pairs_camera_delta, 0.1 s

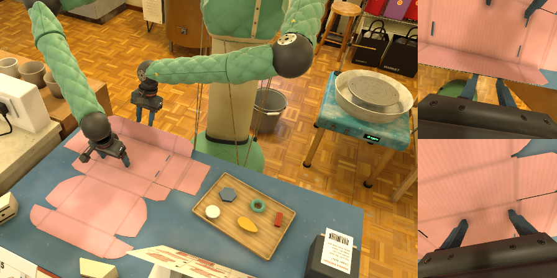R -340 74 1134, 3 54 84, -93 -30 23, 90. L -250 -67 1218, -20 80 56, -92 -36 18, 40. Camera 888, 5 -71 -71

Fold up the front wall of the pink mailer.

R: position x=+3 y=+7 z=+14 rotation rx=+1.0 ry=+0.4 rz=-0.5 | L: position x=-12 y=+20 z=-21 rotation rx=-5.3 ry=+0.2 rz=-1.4
